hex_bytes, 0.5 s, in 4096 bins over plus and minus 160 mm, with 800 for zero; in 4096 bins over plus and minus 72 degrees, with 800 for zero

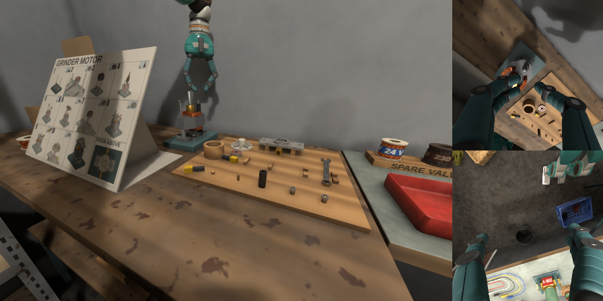R 393 0 -202, 0 100 0, -72 0 70, 126, tips 0 -75 146, 12 74 147, -12 74 147. L -87 11 577, -5 100 0, 97 4 25, 22, tips 0 20 145, 12 -19 147, -12 -19 147. Base. Head 44 23. Camera 194, 0 38 92, 100 0 0

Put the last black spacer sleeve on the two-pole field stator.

8008008008008008000008008008008008008008008008002A791B7377E17F7800D31800800800800800800800800800800800800800800
